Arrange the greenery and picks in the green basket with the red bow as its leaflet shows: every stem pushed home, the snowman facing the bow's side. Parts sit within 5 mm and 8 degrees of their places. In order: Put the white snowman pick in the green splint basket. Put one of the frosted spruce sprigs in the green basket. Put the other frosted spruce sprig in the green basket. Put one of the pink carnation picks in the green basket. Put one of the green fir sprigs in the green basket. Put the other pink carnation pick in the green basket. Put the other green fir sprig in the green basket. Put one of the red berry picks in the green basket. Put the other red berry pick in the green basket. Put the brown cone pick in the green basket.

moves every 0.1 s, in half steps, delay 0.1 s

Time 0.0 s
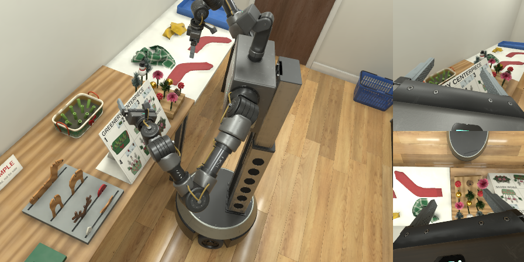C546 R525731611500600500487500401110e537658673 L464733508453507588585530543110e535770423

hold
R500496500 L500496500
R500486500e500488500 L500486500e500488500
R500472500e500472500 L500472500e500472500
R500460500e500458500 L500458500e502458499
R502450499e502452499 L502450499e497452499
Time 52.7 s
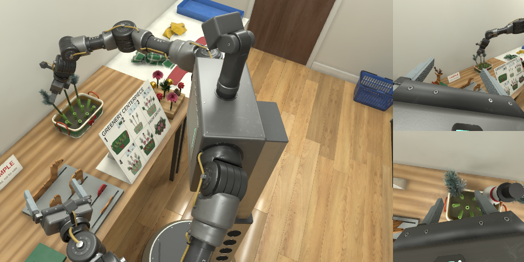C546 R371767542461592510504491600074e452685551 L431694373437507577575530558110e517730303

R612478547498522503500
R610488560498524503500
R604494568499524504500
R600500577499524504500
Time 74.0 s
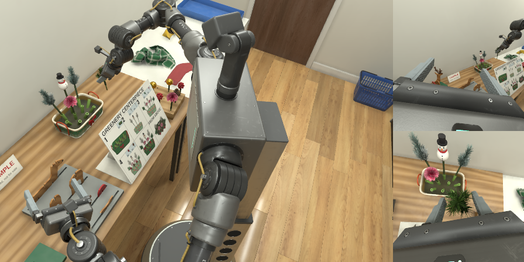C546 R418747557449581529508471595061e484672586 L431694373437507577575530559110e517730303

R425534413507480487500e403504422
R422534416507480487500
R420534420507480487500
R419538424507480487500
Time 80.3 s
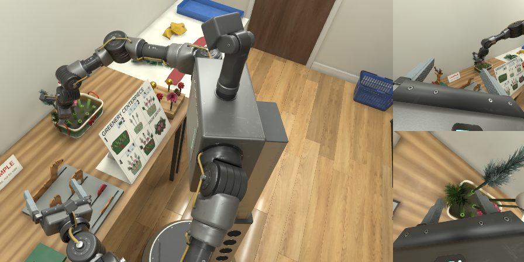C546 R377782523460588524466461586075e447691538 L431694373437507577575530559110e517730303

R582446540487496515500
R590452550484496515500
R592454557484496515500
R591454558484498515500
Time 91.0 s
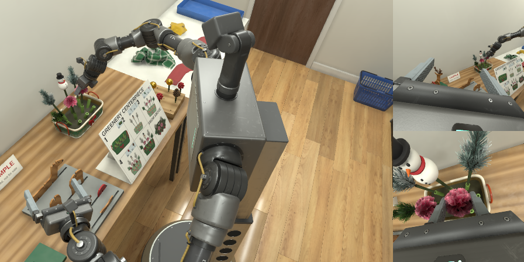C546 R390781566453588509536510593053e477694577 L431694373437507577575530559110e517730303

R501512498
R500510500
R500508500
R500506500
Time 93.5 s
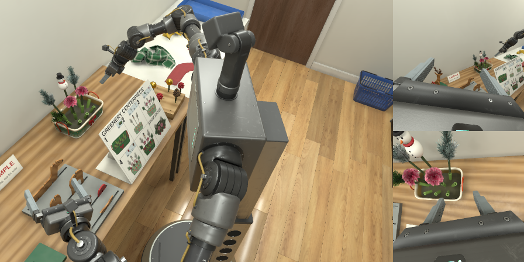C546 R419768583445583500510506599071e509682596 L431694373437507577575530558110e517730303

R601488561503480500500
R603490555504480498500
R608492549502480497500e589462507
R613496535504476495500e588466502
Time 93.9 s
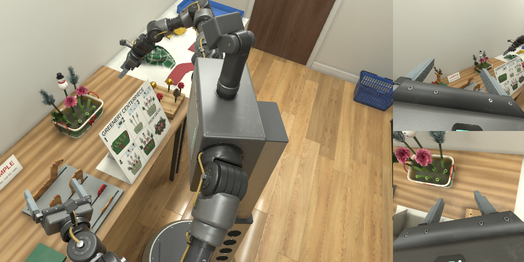C546 R441765596446584494494504600071e531672600 L431694373437507577575530558110e517730303

R616500520505474494500
R619506500506470492500
R615512487504470491500
R595522478503472492500
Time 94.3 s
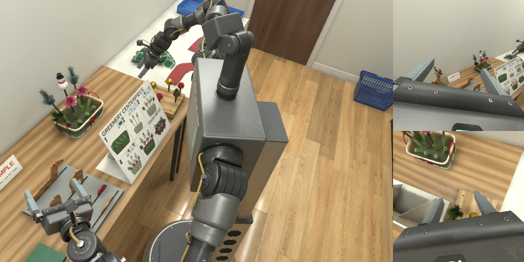C546 R461766597451586488478501598071e542667599 L431694373437507577575530558110e517730303

R572530476502478494500
R541532481502484497500
R515526489
R502518497501498498500
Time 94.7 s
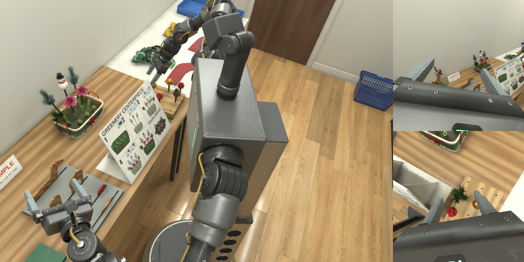C546 R473772593455588483465500594071e547664598 L431694373437507577575530559110e517730303

R500508500
hold
hold
R498510499
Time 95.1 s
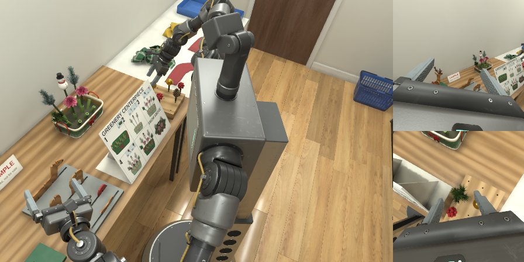C546 R473773593456588484465500594071e546664598 L431694373437507577575530559110e517730303

R494526498
R488550496
R484564495500498500500
R484564495
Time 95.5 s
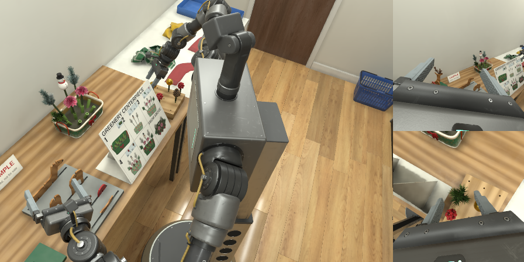C546 R472779593456588484465500594071e543667599 L431694373437507577575530559110e517730303

R486554495
R492540497
R495526496
R498512499
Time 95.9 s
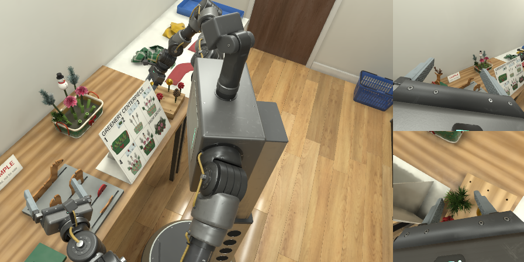C546 R469789592456588483464500593071e534673600 L431694373437507577575530558110e517730303

R498504499
hold
R501500498500500500482
hold
hold
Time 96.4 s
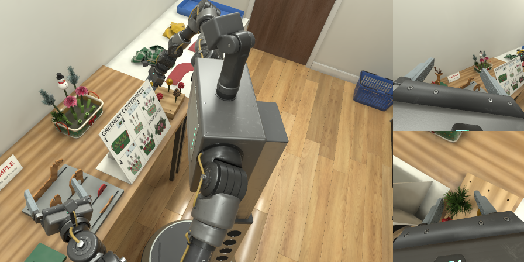C546 R469790592456588483464500593071e533674600 L431694373437507577575530559110e517730303

R500500500
hold
hold
R500488500500500500504
R500474500
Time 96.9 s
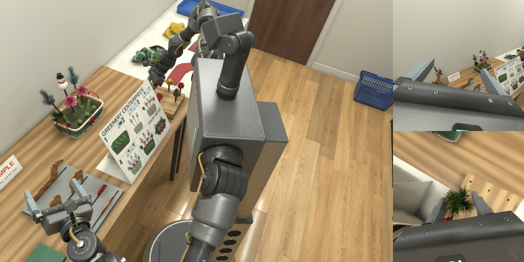C546 R469790592456588483464500593060e533674600 L431694373437507577575530559110e517730303

R500458500e532482501
R500450500e538480498
R500446500e541482498
R496446502498502499500e537480497
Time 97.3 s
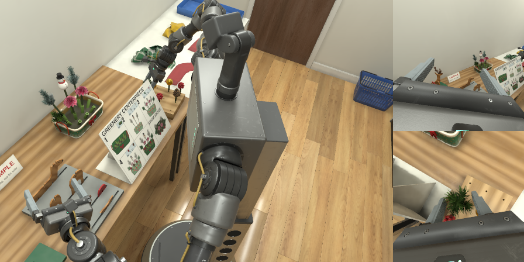C546 R469782592456588483464500593061e538671599 L431694373437507577575530559110e517730303

R483448507494512501500e520484497
R465456514490522500500e506492499
R450468518486530499500e492504501
R439480520486534499500
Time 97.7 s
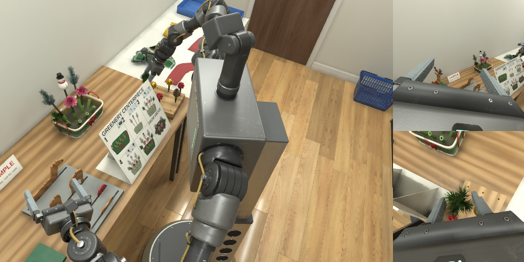C546 R465773594454588484473504596061e542668599 L431694373437507577575530559110e517730303

R434490519486536499500
R432494515484536501500
R427494509483536500500
R423494504481536499500
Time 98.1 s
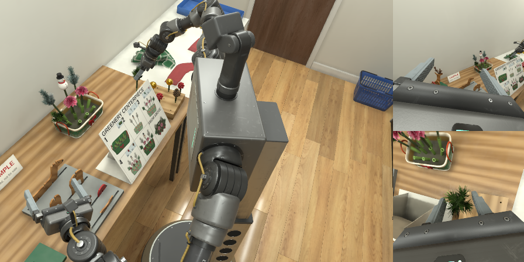C546 R453771597451586486497515599061e537671599 L431694373437507577575530559110e517730303

R418494497482536497500
R414496492482536497500
R412496488482536494500
R412496488482536494500
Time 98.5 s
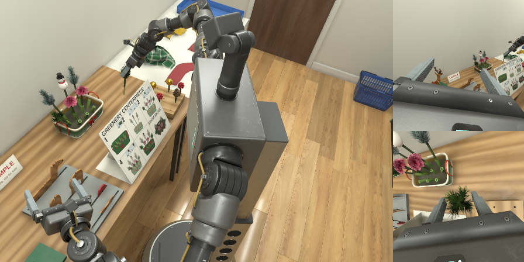C546 R435770596449585487523528593060e523677599 L431694373437507577575530559110e517730303

R415496488483536493500
R419498489483536493500
R423500491483536493500
R427504494485536494500
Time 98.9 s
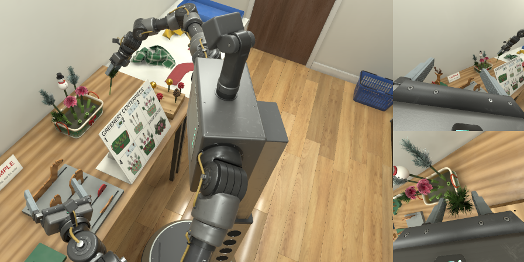C546 R421769594450586488543536583060e513680597 L431694373437507577575530559110e517730303

R430506498485536494500
R433510501485536494500e428514473
R438518500485532494500
R445526497486530495500
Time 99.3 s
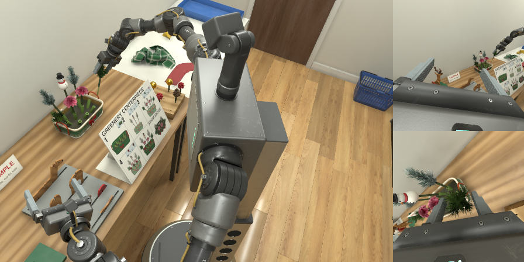C546 R406771594452587490564543563060e496685591 L431694373437507577575530559110e517730303

R464530496492520497500
R482524497497510498500
R496512499
hold
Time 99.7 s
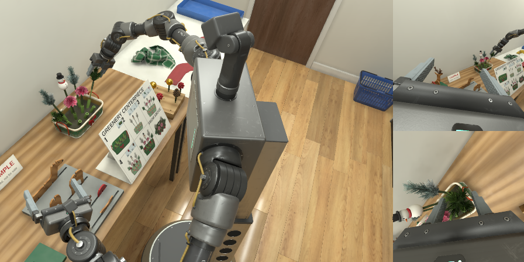C546 R401776593453588491571544555061e489688587 L431694373437507577575530559110e517730303

hold
hold
hold
R498502499
R498506496
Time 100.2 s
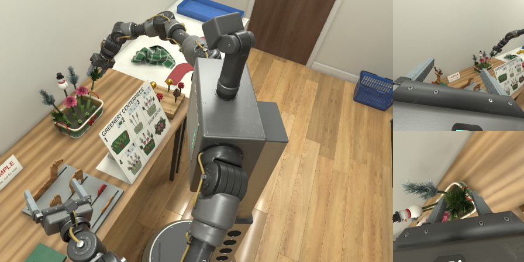C546 R401776593453588491571544555061e489688587 L431694373437507577575530559110e517730303

R497508493500502503500
R497510493
R497510493
R496510495
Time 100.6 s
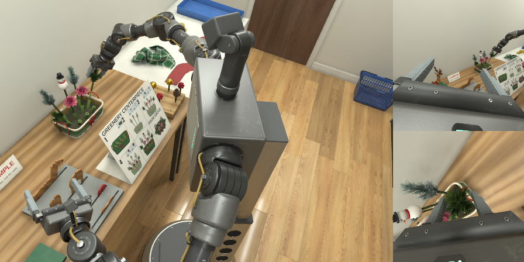C546 R400778592452587492571544555061e489690587 L431694373437507577575530559110e517730303

R497510493
R497510493
R497510493
R497510493
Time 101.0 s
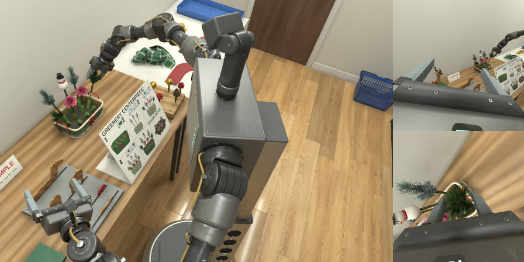C546 R400780591452587492571544555061e488691586 L431694373437507577575530559110e517730303

R497510493
R497510493
R497510493
R497510493
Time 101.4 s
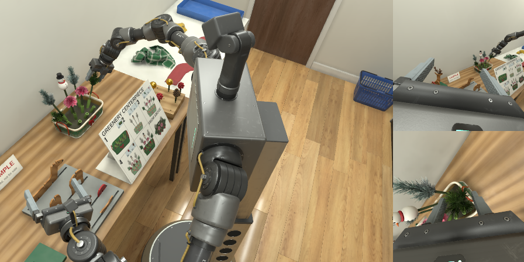C546 R399782590452587492571544555061e487692585 L431694373437507577575530558110e517730303

R497510493
R497510493
R497510493
R497510493
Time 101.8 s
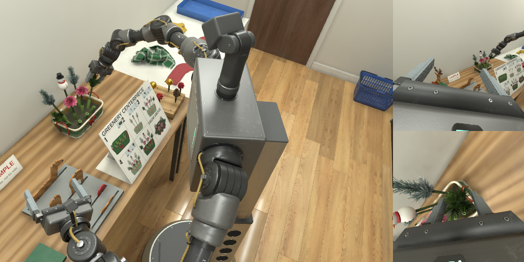C546 R399784589452587492571544555061e487693585 L431694373437507577575530559110e517730303

R497508493
R497508493
R496508495
R496508495
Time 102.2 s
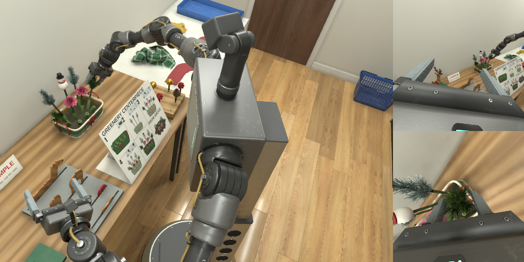C546 R399786588452587492571544555061e486694584 L431694373437507577575530558110e517730303

R498506496
hold
hold
hold
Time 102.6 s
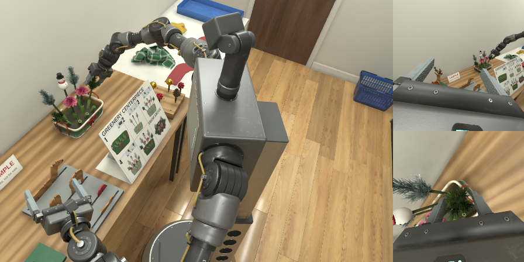C546 R399786588452587492571544555061e486694584 L431694373437507577575530558110e517730303

R498500499500500500500
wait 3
R500500500
hold
hold
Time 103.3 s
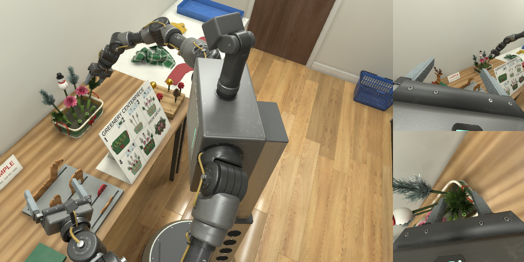C546 R398786588452587492571544555061e486694584 L431694373437507577575530559110e517730303

hold
R500500500500500500514
hold
hold
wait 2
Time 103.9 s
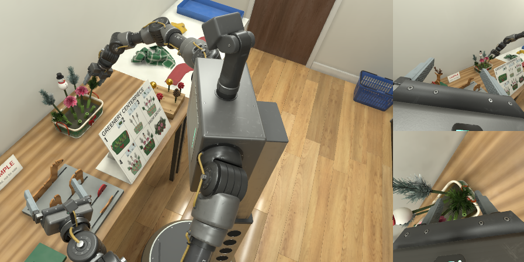C546 R398786588452587492571544555074e486694584 L431694373437507577575530559110e517730303

hold
R506490502
R515480503
R534464515504502501500
R556454525509504501500
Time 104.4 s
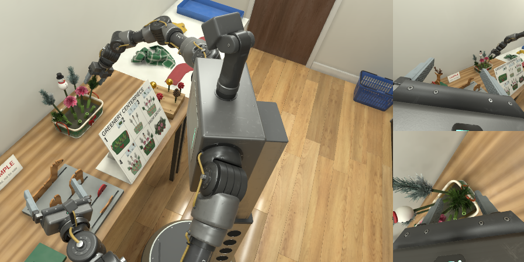C546 R400784588452587493571544555075e487693585 L431694373437507577575530559110e517730303

R580450536516508502500
R597456540520510502500
R608466541523512502500
R611472541524514500496
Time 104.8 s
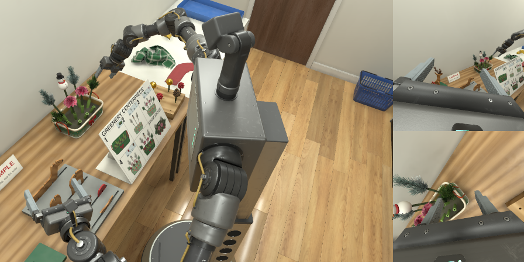C546 R418775596451587507574538556075e507684595 L431694373437507577575530558110e517730303

R613478538524514498500
R615482536522512496491
R617486533521512495500
R618488531518512496495
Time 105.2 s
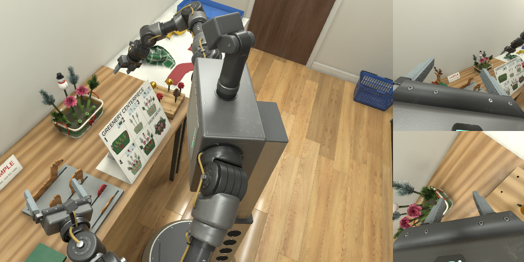C546 R437771602453585523579529555066e520678598 L431694373437507577575530558110e517730303

R618490528515512493500
R622494526513512492494e572466503
R622498522513514489500e568470498
R620500518510514490497e565470495
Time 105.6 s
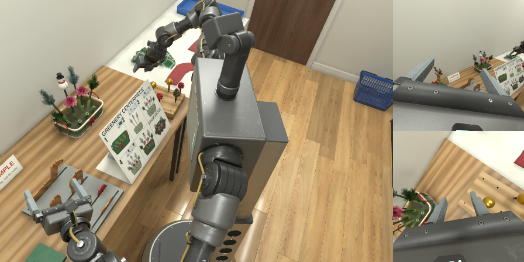C546 R464769608460584537585519550055e538670599 L431694373437507577575530558110e517730303

R621504516507514487500e556468494
R623506515504514488500e556466491
R623510510502514487500e551472490
R623514508501514486500
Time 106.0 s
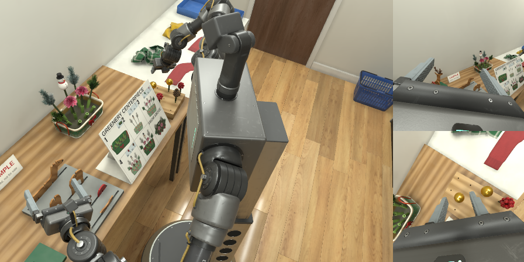C546 R484770610469585542590511543052e546665598 L431694373437507577575530559110e517730303

R623520508499516484500
R616524507498516486500
R599530507498514489500
R576532508499510492500e514502498
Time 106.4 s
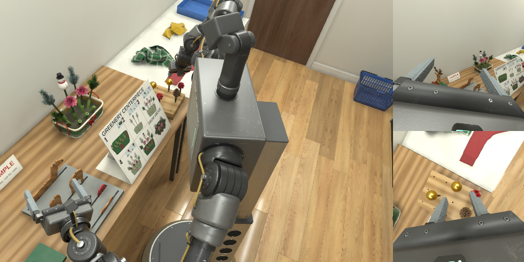C546 R507774612481588544594503533052e554660596 L431694373437507577575530559110e517730303

R549532508499506494500
R523526506
R508516503
hold
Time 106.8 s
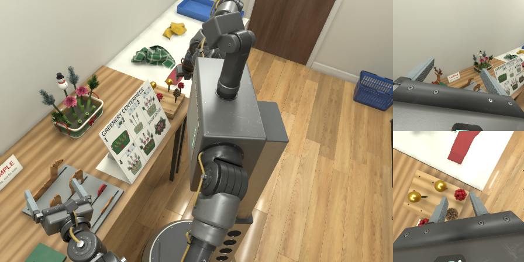C546 R515780613486588545595500530052e555661596 L431694373437507577575530559110e517730303

hold
hold
hold
R498510503
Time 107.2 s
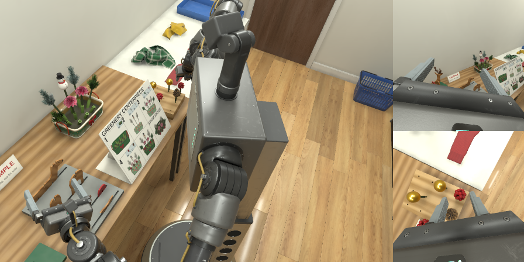C546 R515780613486588545595500530052e554661596 L431694373437507577575530559110e517730303

R498524506
R496542509
R496554512
R495556514
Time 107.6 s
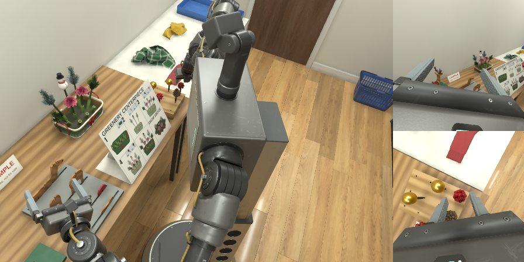C546 R515787615486588545595500530052e549666598 L431694373437507577575530559110e517730303

R498548513e443532508
R499534509e449522505
R500524503
R500512500
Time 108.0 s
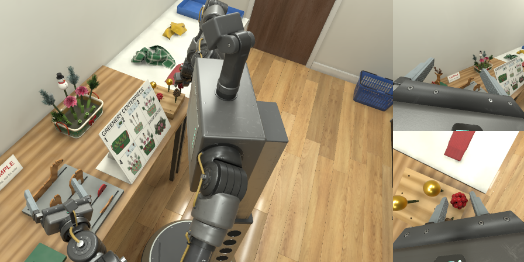C546 R514794617486588545595500530052e541670599 L431694373437507577575530559110e517730303

hold
hold
R500500500498500499480
hold
